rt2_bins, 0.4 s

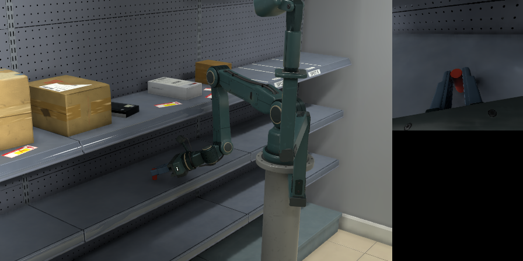R 455 -239 35, 92 -10 -38, -10 -99 1, 17. Camera 69 1628 795, 12 -95 -30, -99 -13 1

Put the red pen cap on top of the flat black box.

0 78 158 142 126 159 160 230
